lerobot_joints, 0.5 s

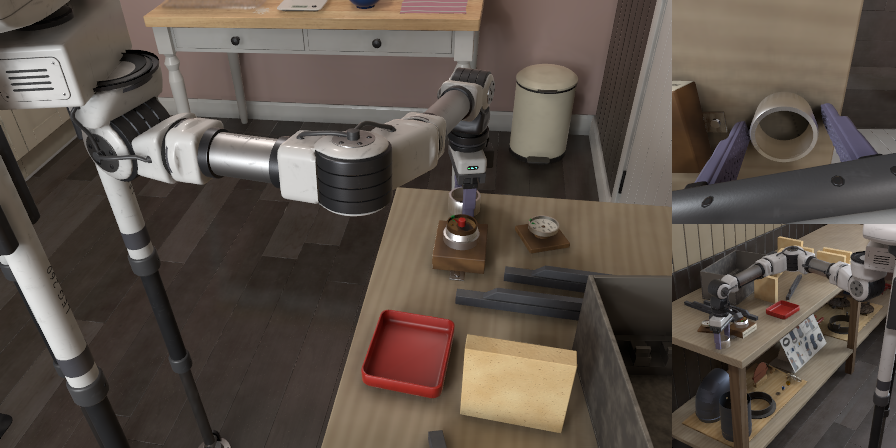R joints 29 92 -97 94 -88 83 -118, 756 169 818, 0 0 -100, -5 100 0, 74. Torso joints 591. Base. Camera 609 -795 1489, -8 80 -59, 100 5 -7
{"j1.pos": 28.5, "j2.pos": 92.4, "j3.pos": -96.6, "j4.pos": 93.9, "j5.pos": -88.1, "j6.pos": 83.1, "j7.pos": -118.0, "grip.pos": 67, "t1.pos": 590.8, "forward.pos": 0.0, "left.pos": 0.0, "turn_left.pos": 0.0}

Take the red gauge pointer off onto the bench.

{"j1.pos": 28.7, "j2.pos": 93.6, "j3.pos": -95.4, "j4.pos": 94.2, "j5.pos": -86.9, "j6.pos": 84.2, "j7.pos": -118.0, "grip.pos": 67, "t1.pos": 590.9, "forward.pos": -0.1, "left.pos": 0.0, "turn_left.pos": 0.0}
